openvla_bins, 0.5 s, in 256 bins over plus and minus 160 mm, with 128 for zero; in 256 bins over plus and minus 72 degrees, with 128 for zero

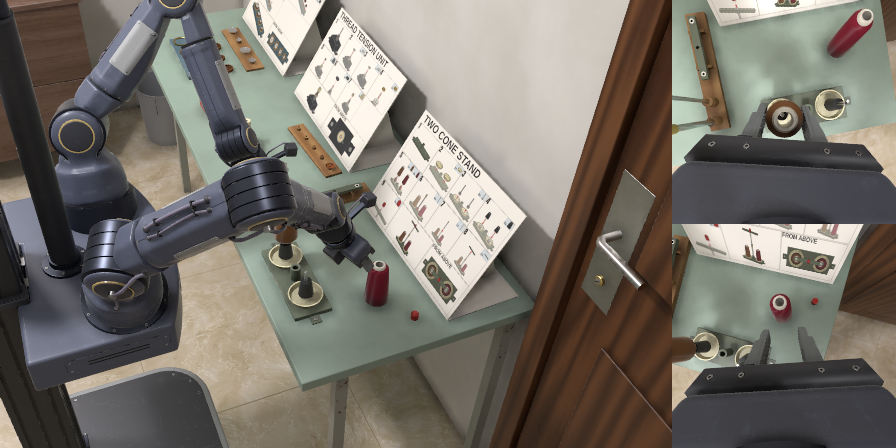R 50 74 1585, 33 42 84, 68 51 -53, 40. L -109 -28 1714, 43 62 65, 14 67 -73, 47. Base. Camera 1302, 4 -74 -67

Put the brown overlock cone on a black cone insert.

128 128 128 128 128 128 92 126 159 156 128 128 128 85 128 128 128
